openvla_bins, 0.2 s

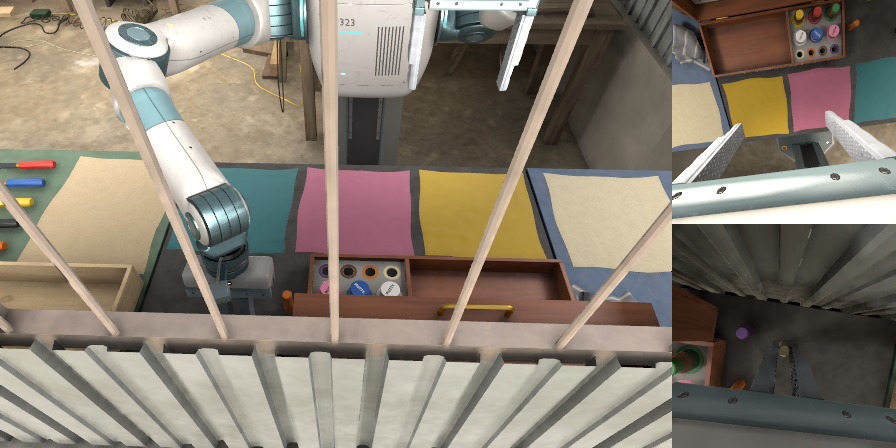R -162 191 794, 0 79 62, -100 -2 3, 17. L 188 -224 715, 1 64 77, -100 -2 3, 128. Base. Camera 784, -1 -64 -77

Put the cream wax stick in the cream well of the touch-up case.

128 128 128 128 128 128 28 128 128 128 128 128 128 255 128 128 128
